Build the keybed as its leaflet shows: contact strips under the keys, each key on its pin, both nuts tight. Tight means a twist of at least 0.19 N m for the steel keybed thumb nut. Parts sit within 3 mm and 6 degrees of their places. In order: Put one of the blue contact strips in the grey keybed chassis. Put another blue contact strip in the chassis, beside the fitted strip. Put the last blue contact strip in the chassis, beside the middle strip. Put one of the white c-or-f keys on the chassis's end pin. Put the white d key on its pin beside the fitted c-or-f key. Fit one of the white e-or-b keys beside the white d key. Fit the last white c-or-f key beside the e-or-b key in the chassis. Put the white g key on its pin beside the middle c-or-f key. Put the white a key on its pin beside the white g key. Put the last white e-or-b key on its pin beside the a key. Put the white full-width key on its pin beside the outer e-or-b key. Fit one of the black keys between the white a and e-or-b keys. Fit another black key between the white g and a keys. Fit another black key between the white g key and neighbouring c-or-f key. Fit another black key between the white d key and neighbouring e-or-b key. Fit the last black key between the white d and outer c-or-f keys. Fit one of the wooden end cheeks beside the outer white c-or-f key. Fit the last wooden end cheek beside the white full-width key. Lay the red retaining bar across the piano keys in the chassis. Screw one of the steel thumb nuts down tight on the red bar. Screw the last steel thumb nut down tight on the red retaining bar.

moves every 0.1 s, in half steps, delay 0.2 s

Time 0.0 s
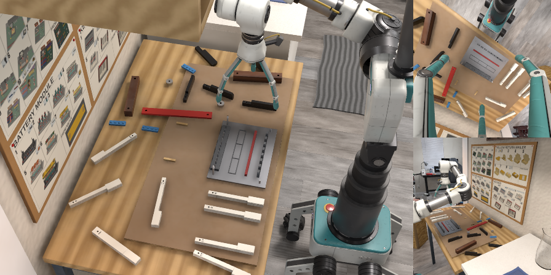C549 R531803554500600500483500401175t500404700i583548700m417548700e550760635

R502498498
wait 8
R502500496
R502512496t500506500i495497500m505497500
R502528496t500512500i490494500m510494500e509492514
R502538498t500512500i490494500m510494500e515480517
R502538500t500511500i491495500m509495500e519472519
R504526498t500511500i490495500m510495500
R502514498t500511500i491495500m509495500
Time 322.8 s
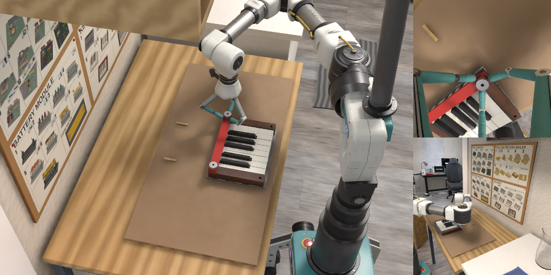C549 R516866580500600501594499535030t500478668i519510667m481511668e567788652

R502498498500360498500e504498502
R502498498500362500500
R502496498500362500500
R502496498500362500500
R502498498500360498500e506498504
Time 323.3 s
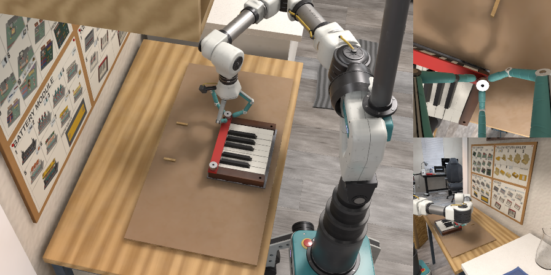C549 R516866580500600501518499598030t500478668i519510667m481511668e566787652

R502498498500360498500
R502498498500360498500
R502496498500360498500
R502498498500362498500e506498502
R502498498500362500500
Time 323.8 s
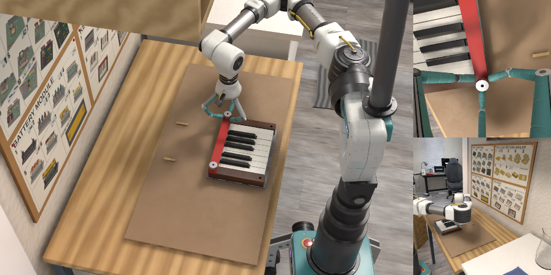C549 R516866580500600501418500557030t500478668i519510667m481511668e566787652

R502498498500362500500t500503500i498499500m503499500
R502498498500360498500t500505500i496498500m505498500
R502498498500368498500t500505500m504497500
R502498496500406498500t500504500i496498501m500500499
R502498496500458500500t500502498i498499499m502499498
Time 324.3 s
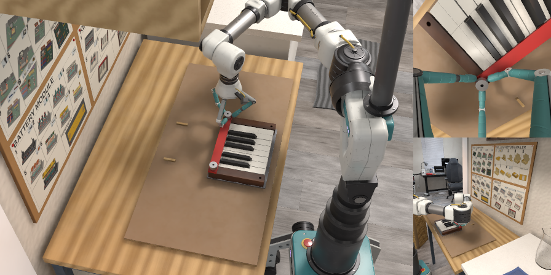C549 R516866580500600501405500469024t500482668i516509667m484509668e567788652

R502496498500530500500t500504497i496498497m506498497e504494502
R500498498500586502500t500505496i496497496m508496496
R500496498500622502500m507496497
R502496498500636502500i495499497
R502496498500640500500t500505497i494499497m506495497
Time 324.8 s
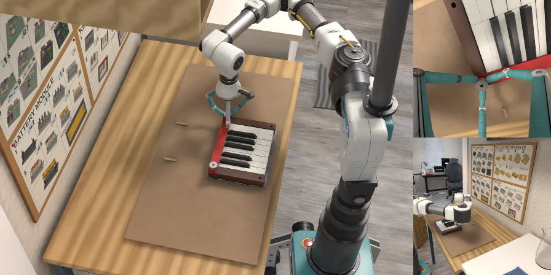C549 R516866580500600501405500469021t500484667i515507666m486509667e567787652

R502496498500640500500e504498500
R502496498500640500500
R502496498502640502500
R502496498502640502500
R502496498500640502500e504500500
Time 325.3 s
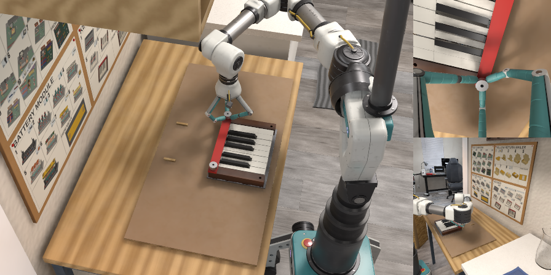C549 R516866580500600501424500565020t500484666i515507666m486509667e567787651

R502494498500640502500
R502494498500640502500
R504496496500638502500
R504496496500638502500e506498502
R504496496500640502500
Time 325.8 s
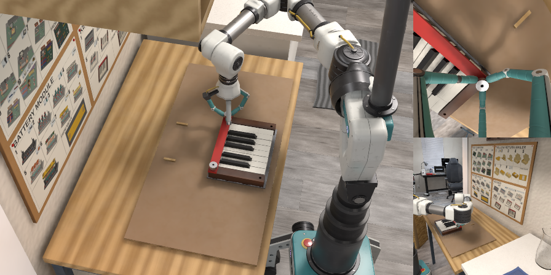C549 R516866580501600501518499598020t500484666i515507666m486509667e567788652

R502494496500640502500t500504498i492499496m505494496
R504494496500640502500
R504494496502640502500
R504496496502640500500e504498504
R502496496502638500500
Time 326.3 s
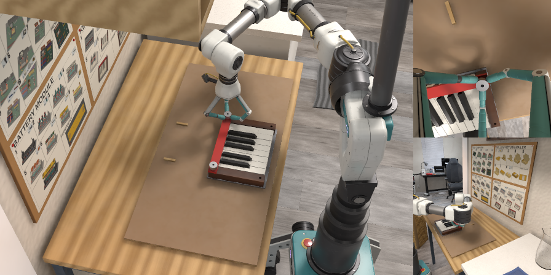C549 R516866580500600500594500535020t500484666i515508666m486509667e567788652

R502494496500638502500
R502494496502640502500
R502494496502640502500e504498502
R502494494502640502500
R500494494500638502500
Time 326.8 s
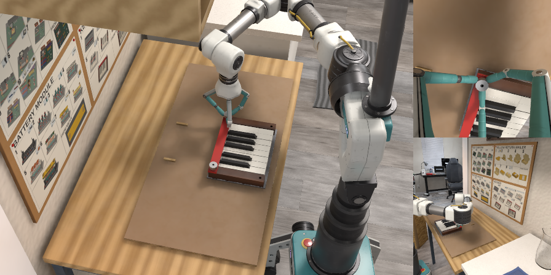C549 R516866580500600500578500437020t500484667i514508666m485508667e567788652

R500494496500640502500
R500494496500640502500e506500502
R500494496500632502500t500504499i495499498m505497498
R500494496500594500500t500501499i498500499m502499499
Rt500499500i501500500m499500500
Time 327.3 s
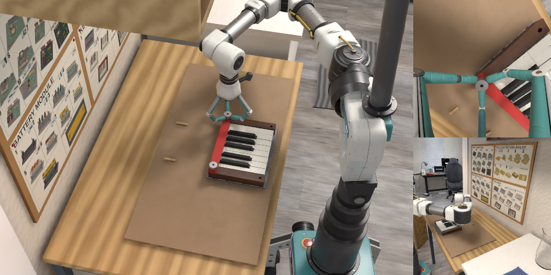C549 R516866580500600501486501401020t500483667i514508666m485508667e567788652

Ri501501500
Rt500498499i501501499m498501499
Rt500498499i502502499m498501499
R502498498502500500500m498501500
Ri501501500
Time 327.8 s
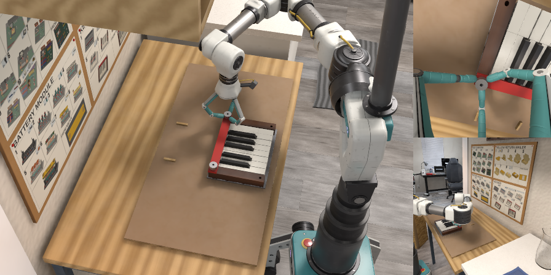C549 R516866580500600500457500410026t500480667i516509666m483509666e567788652

Rt500499501i501501501m499501501
hold
Ri501501501
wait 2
R502498498500454500500
R502498498500408500500
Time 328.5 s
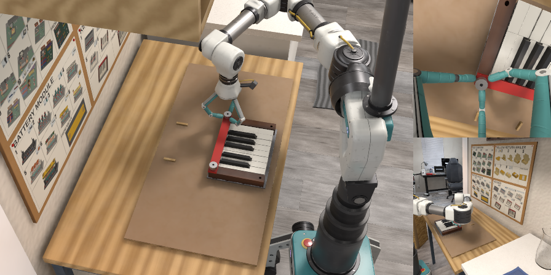C549 R516866580500600501456501410030t500479667i519511667m482510667e567788652

R502498498500372500500e508498504
R502498498500364500500
R502496498500362498500
R502496498500360498500
R502498498500360498500e504496502
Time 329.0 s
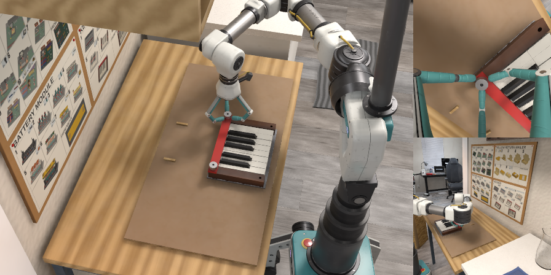C549 R516866580500600501527501404030t500479667i519511667m482510667e567788652

R502498498500360500500
R502498498500360500500
R502498498500360500500
R502498498500360498500
R502498498500360498500e504498502
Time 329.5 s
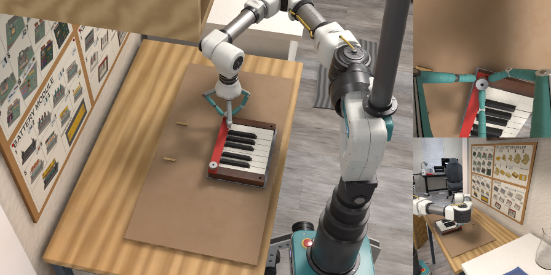C549 R516866580500600501597500474030t500479667i519511667m482510667e567788652

R502496498500362500500
R502496498500362500500
R502498498500360500500
R502498498500360498500
R502498498500360498500e506498504
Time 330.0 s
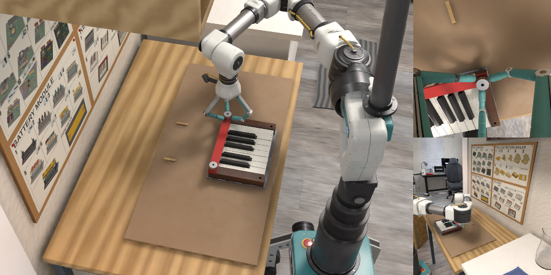C549 R516866580500600501564499577030t500479667i519511667m482510667e567788652

R502496498500360498500
R502496498500360500500
R502498498500360500500
R502498498500362498500e508498506
R502498498500362498500
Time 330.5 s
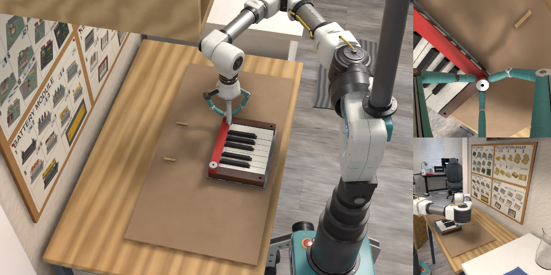C549 R516866580500600501466499594030t500479667i519511667m482510667e567788652

R502498498500360498500
R502498498500360498500
R502498498500360498500e506498502
R502498498500360498500t500503500i498499500m502499500
R502498496500360500500t500505500i496498500m504498500
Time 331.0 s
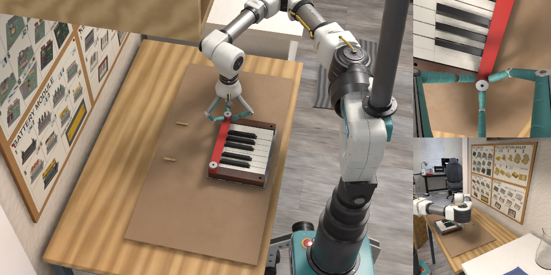C549 R516866580500600501404500529030t500479667i519511667m482510667e567788652

R502498498500368500500t500505500
R502498498500406500500t500504500i496498500m500500501
R502496498500458500500t500501499i499499500m502499499
R500496498500530500500t500504497i497498498m505497497
R500498498500588500500i496498497m507496496e502496500
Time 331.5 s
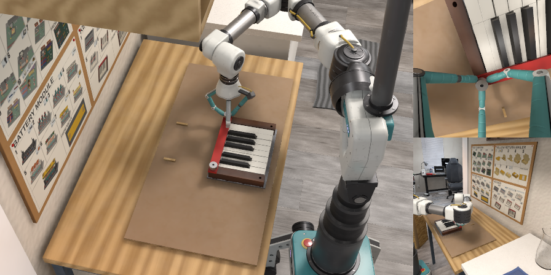C549 R516866580500600501419500442022t500483668i514509667m484509668e567788652

R500498498500624500500m506497497
R502496496500636502500i496499498m504497498
R502496498500638502500t500504498i495499498m505497497
R502496498500640502500t500505498m506496497e504500500
R502496498500640500500t500505497i494498497m506495496
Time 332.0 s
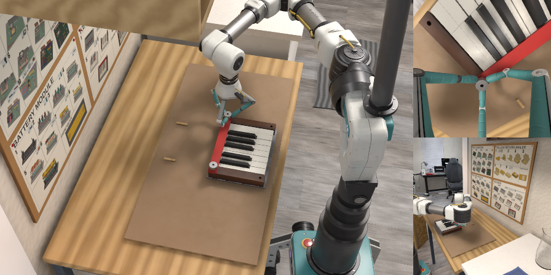C549 R516866580500600501402500519021t500484667i515508666m485509667e567787652

R502496498500640500500
R502496498500640502500
R502496498500640502500e504498500
R502496498500640502500
R502496498500638502500
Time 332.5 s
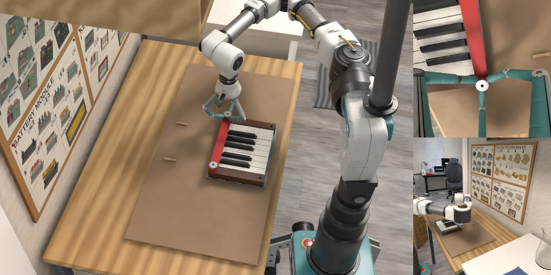C549 R516866580500600501457499590020t500484666i515508666m486509667e567788652

R504496498500638502500
R504496498500640500500
R504496496500640500500e504498502
R504496496500640500500
R502494496502640502500i493499497
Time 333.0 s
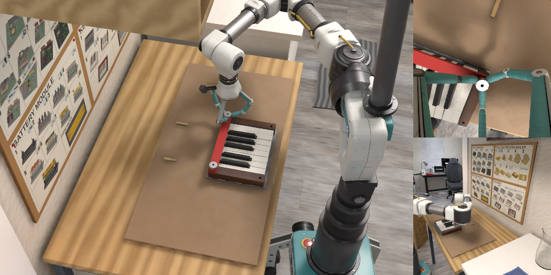C549 R516866580500600500555499583020t500484666i515508666m486509667e567788652

R504494496502640502500
R504496496502640502500e506498504
R504496496500638502500
R502494496500638502500
R502494496500638502500
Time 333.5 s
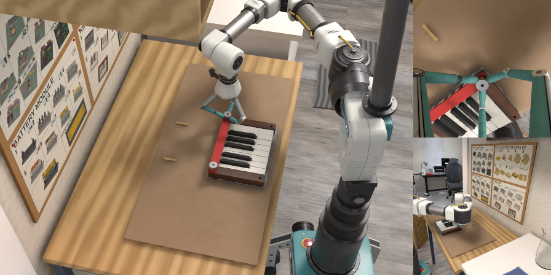C549 R516866580500600500600500495020t500484666i515508666m486509667e567787652

R502494496502640500500
R502496496502640500500e504498502
R502496494502640502500
R502494496500640502500
R502494496500640502500
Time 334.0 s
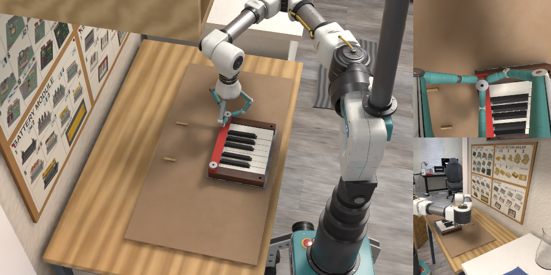C549 R516866580501600500547500412020t500484666i515508666m486509667e567788652

R500494496500632502500t500504499i495500498m504496498e504498502
R500494496502594500500t500501499i498500499m502499499
Rt500499500i501500500m500501500
R500496496500516500500i501501500m499501500
R502496498t500499500i501501500m498501500
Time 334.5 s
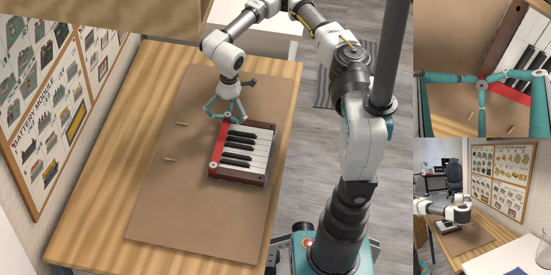C549 R516866580500600501458501409022t500482667i515508667m485509667e567787652

Rt500498499i502502499m498501499
hold
Ri501501500m499501500
Rt500499501i501501501m499501501
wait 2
R502498498500454500500m499500500
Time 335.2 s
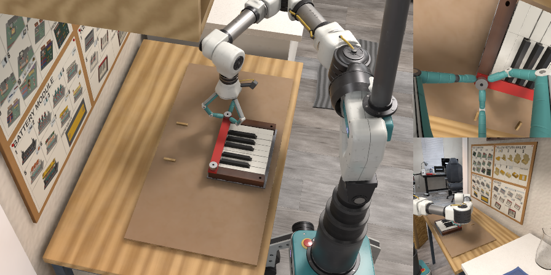C549 R516866580500600501457501410029t500479667i518510667m482511667e567787652

R502498498500408500500
R502498498500372500500
R502498498500364498500e504498502
R502498498500362498500
R502496498500362500500
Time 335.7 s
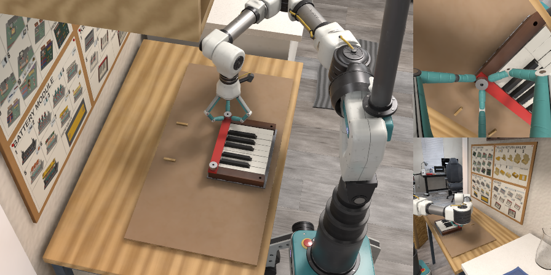C549 R516866580500600500528500404030t500479667i518510667m481511667e567788652

R502498498500360500500
R502498498500360500500
R502498498500360500500e504498500
R502498498500360500500
R502496498500360500500
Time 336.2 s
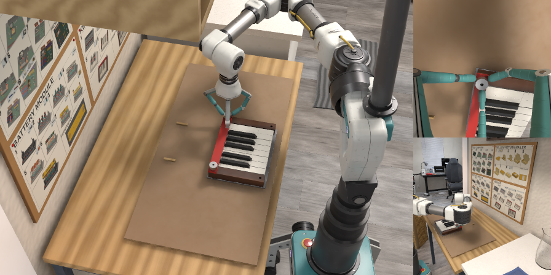C549 R516866580500600500594500465030t500479667i518510667m481511667e567788652

R502498498500360500500
R500498498500362498500e504498504
R502498498500362498500
R502496498500362500500
R502496498500360500500
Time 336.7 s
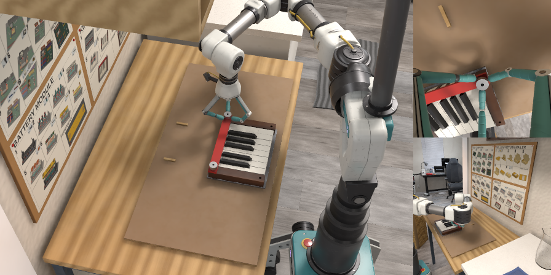C549 R516866580501600501578499562030t500479667i518510667m481511667e567787652

R502498498500360500500e504498500
R502498498500360500500
R502498496500360500500
R502498498500360498500
R502498498500360498500
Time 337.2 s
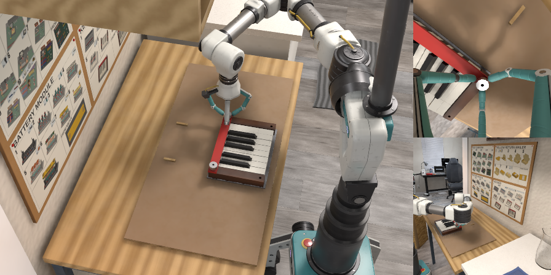C549 R516866580500600501486499599030t500479667i518510667m481511667e567787652

R502498498500362498500e506498504
R502496498500362500500
R502496498500362500500
R502496498500360500500
R502498498500360498500t500503500i498499500m502499500e506500502
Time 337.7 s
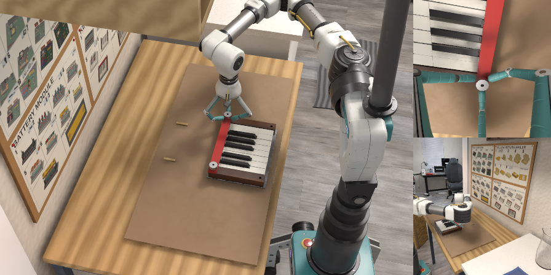C549 R516866580500600501408499539030t500479667i518510667m481511667e567787652

R502498498500360498500t500505500i496498500m504498500
R502498498500368498500t500505500m504498500
R502498498500406500500t500504500i496498500m504497500
R502498498500458500500t500502498i499499499m502499498
R500498498500530500500t500504497i496498498m505497497
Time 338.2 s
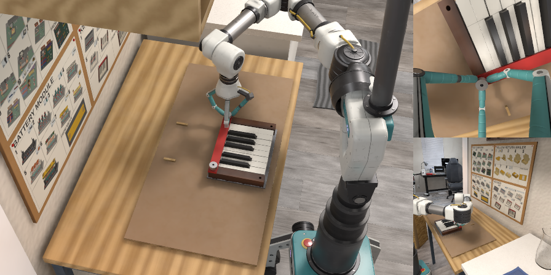C549 R516866580500600501416500446022t500483668i515509667m484509668e567787652

R500498498500588500500t500506496i494497496m507496495e502496500
R500498498502624502500m507496496
R502496498502636502500t500505497m506496497
R502496498500638502500
R502496498500640502500e504500500
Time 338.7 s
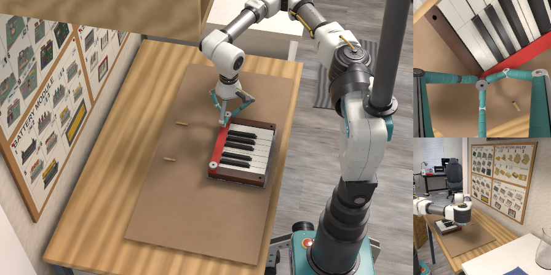C549 R516866580500600501400500498020t500484666i514507666m486509666e567787652

R502496498500640502500
R502496498500640500500
R502496498500640502500
R502496498500640502500e506500504
R502496498500638502500
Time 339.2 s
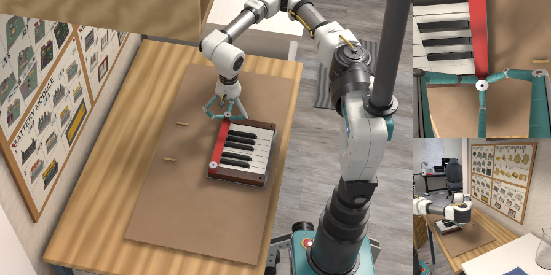C549 R516866580500600501457499590020t500484666i514507666m486509667e566788651

R502496498500638502500
R504496498500640502500
R504496498500640502500e508498504
R504496496500640502500
R504496496500640502500t500504498i493499497m505495496
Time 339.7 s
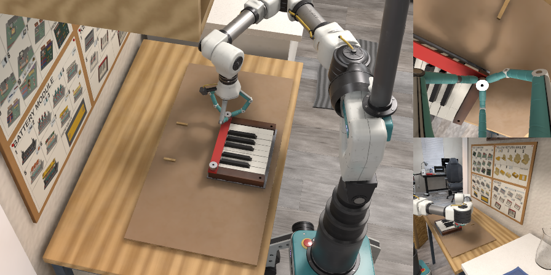C549 R516866580500600501555499583020t500484666i515507666m486509667e567788652

R504496496500640502500
R504496496500640502500e508500504
R504496496500638500500
R502496496500638500500
R502496496502638500500
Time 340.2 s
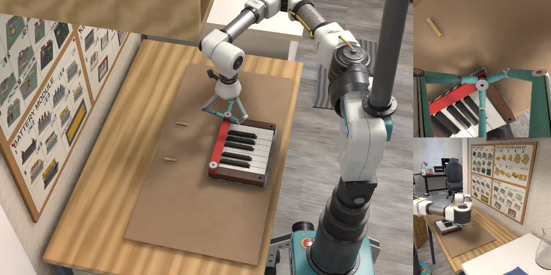C549 R516866580500600500600500505020t500484666i515508666m486509666e567788652

R502496496502640502500e506498504
R502496496502640502500
R502496496502640502500
R502496496500640502500
R502496496500640502500e506498502
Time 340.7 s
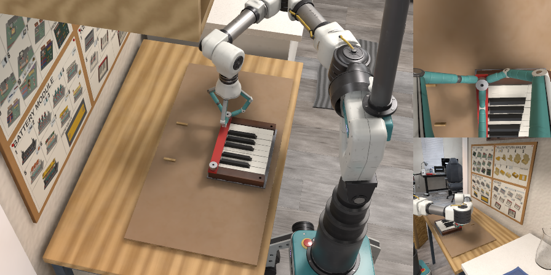C549 R516866580500600501556500417020t500484666i514508666m486509666e567788652

R502494496500640502500
R500494496500632500500t500504498i495499498m504496498
R500496496500594500500t500501499i498500499m502499499
Rt500499500i501500500m500501500
Rt500499500i501501500m499501500
